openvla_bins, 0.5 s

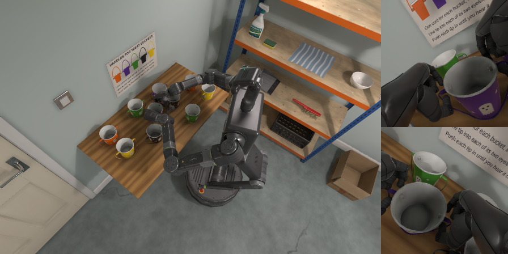R -222 -160 1569, -16 65 74, -87 -45 21, 13, tips 17 27 106, 17 67 108, 7 44 74, -10 40 65, -21 39 59. L -284 -73 1512, -32 21 93, 80 58 15, 13, tips 17 -27 107, 17 -67 108, 7 -44 73, -10 -41 64, -22 -39 58. Base. Camera 2143, 7 -52 -85

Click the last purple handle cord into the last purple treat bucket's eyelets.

131 114 110 130 127 129 35 128 128 128 128 128 128 128 128 128 128 128 128 128 128 128 131 120 90 126 127 126 35 128 128 128 128 128 128 127 128 129 128 129 129 129 128 129 128 128 128
